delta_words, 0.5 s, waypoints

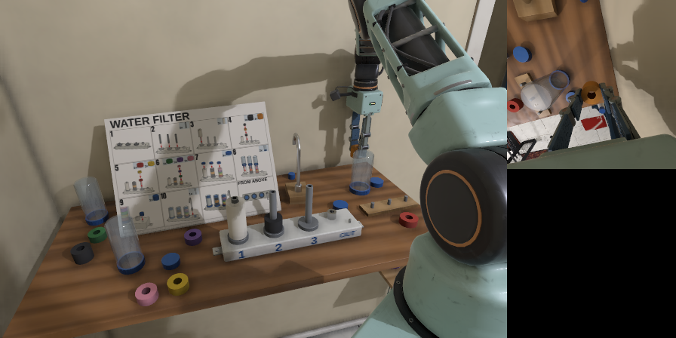R 300 411 886, 0 100 1, -19 -1 98, 39. Base. Camera 1367, -2 47 88, 100 5 0

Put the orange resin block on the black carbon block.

R left 47 up 98 near 45 tipaway 0 close 6 B500500500
